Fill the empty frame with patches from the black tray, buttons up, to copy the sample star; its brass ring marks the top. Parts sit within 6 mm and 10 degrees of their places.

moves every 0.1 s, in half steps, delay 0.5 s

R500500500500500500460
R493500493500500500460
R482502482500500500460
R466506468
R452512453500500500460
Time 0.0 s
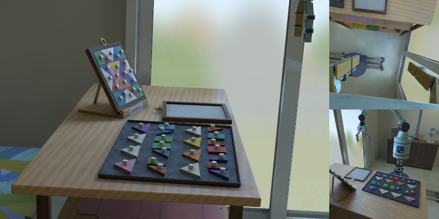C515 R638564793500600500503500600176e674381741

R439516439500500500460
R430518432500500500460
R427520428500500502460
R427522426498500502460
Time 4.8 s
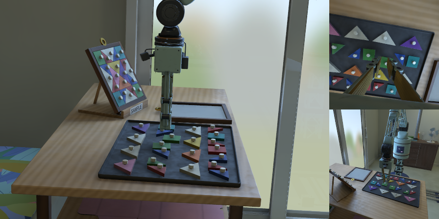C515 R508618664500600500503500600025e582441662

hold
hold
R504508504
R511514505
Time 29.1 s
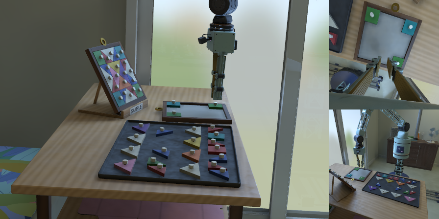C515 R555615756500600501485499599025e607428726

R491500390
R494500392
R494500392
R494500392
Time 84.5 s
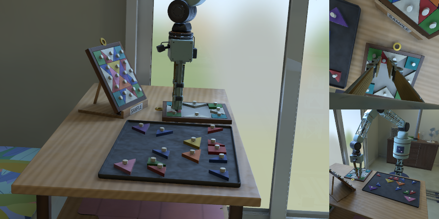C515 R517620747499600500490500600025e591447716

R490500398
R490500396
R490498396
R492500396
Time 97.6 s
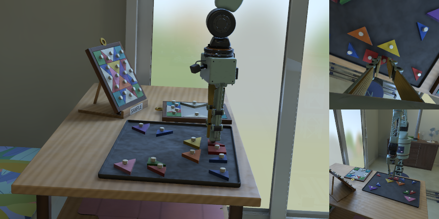C515 R545625658500600500480500598025e588431658

hold
R500500500
hold
hold
hold
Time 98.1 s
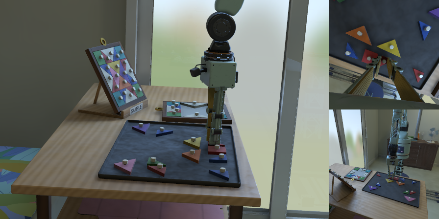C515 R545627658500600500480500598025e587432658

R500500500500500500495
hold
hold
R500478500
R500456502
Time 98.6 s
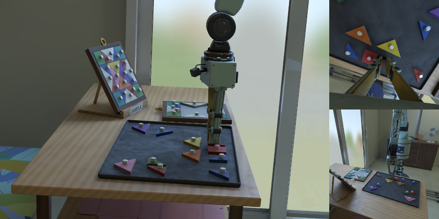C515 R545627658500600500480500598014e587432658

R498448514
R496460533
R490472555
R487480576
R482490593
R483498601502498500500
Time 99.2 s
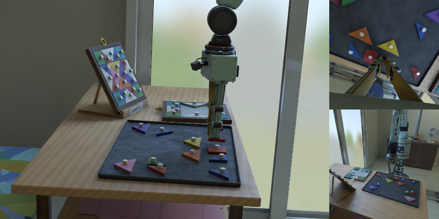C515 R545619659499600500480500598014e591426659

R484500603
R484502603
R484500603
R484500603502498502500
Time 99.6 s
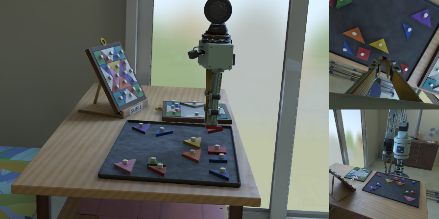C515 R542615674501600499480501598014e593423670

R482500603
R482500603
R484502603
R484502603504498502500
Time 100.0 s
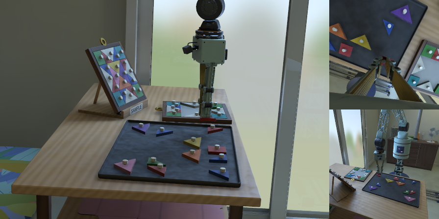C515 R539615696501600499479501598014e593426686

R482500603
R482500603
R482500603
R484502603502498502500
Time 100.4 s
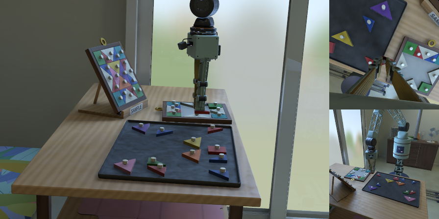C515 R535615718501600498478502598014e595430701

R484500603
R481500601
R483506595
R485510584504498502500
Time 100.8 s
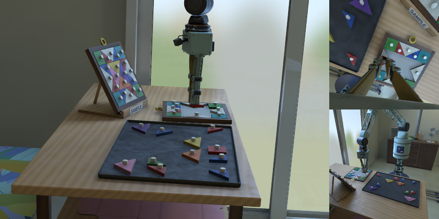C515 R531615740501600499477501597014e596436714

R490514568
R492516551
R493514531
R494512517
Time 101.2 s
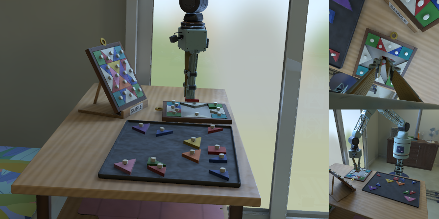C515 R528615762501600498476502597014e598443727

R497506506
R500502502
hold
hold
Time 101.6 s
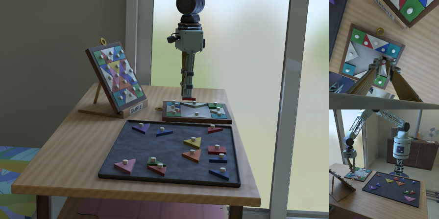C515 R526618774500600499475501597014e598450733

R500512500
R500522500
R500528500
R500524500
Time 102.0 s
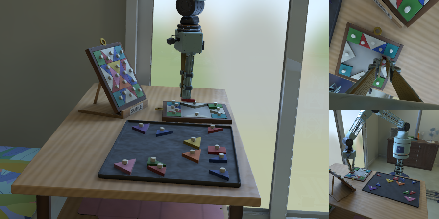C515 R526619775500600500475500597014e598451733

R498518504
R497512506
R498506504
R500504502500500500511
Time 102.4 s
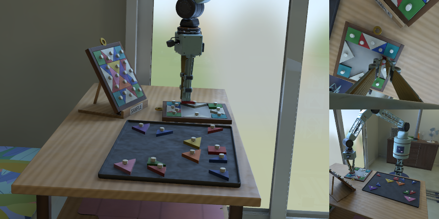C515 R526623775500600500475500597014e597454734

hold
hold
hold
hold
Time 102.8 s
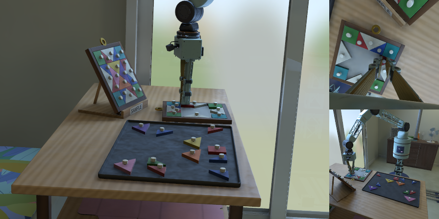C515 R525625776500600500475500597014e597456735

hold
R500482500
R500462496
R502454484
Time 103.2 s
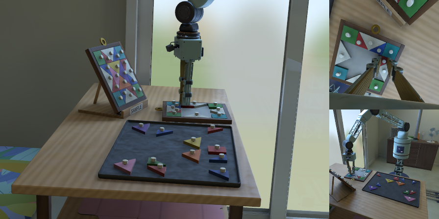C515 R525626776500600500475500597025e597457735

R504462467
R507476441
R509482420
R511492404
R512496396
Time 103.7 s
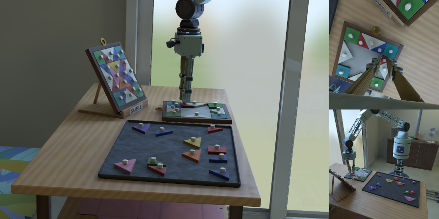C515 R525619774500600500475500597025e598451733

R514500390
R512500390
R514500392
R514500392
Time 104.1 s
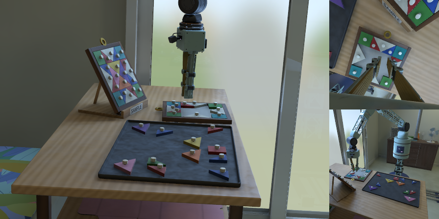C515 R527615759499600501475499597025e598442724

R514498392
R514500392
R512500392
R514500392
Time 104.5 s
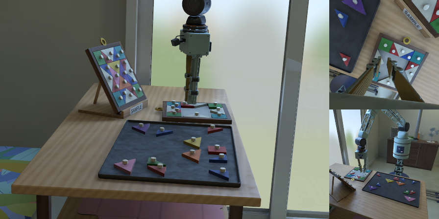C515 R530616735499600501475499597025e595435710

R512500392
R514502392
R514500392
R514500392
